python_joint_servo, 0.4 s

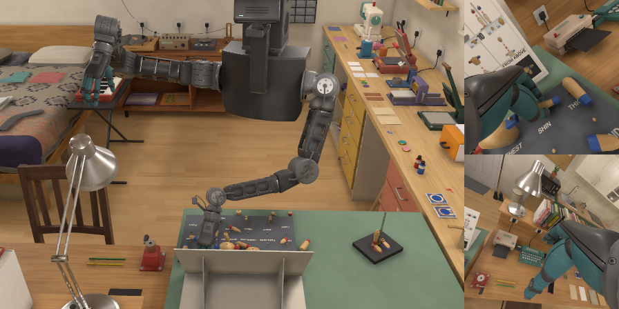R joints 107 79 -67 103 -93 95 -156, 479 -434 610, 0 0 -100, 100 0 0, 96, tips 15 -12 123, 21 106 124, 4 106 125, -13 107 122. L joints 28 -2 -63 71 -10 -68 73, 508 -100 23, 1 -8 -100, -100 -10 -1, 5, tips 15 -32 125, 16 -60 126, 7 -44 72, -10 -40 64. Torso joints 761. Base. Camera 1615 354 1186, -82 -25 -52, -29 96 0
right.servo_j([1.867, 1.374, -1.161, 1.800, -1.620, 1.651, -2.731])
right.gripper.move(0.096)
right.move_thumb(0.015, -0.012, 0.123)
right.move_index(0.021, 0.106, 0.124)
right.move_middle(0.004, 0.106, 0.125)
right.move_ring(-0.013, 0.107, 0.122)
left.servo_j([0.491, -0.032, -1.092, 1.232, -0.169, -1.180, 1.277])
left.gripper.move(0.005)
left.move_thumb(0.015, -0.032, 0.125)
left.move_index(0.016, -0.060, 0.126)
left.move_middle(0.007, -0.044, 0.072)
left.move_ring(-0.010, -0.040, 0.064)
torso.move(0.761)
base.move(0.000, 0.000, 0.000)

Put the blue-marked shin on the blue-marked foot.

left.servo_j([0.494, -0.020, -1.080, 1.291, -0.157, -1.227, 1.254])
left.gripper.move(0.000)
left.move_thumb(0.016, -0.042, 0.123)
left.move_index(0.017, -0.052, 0.124)
left.move_middle(0.007, -0.044, 0.068)
left.move_ring(-0.010, -0.040, 0.060)
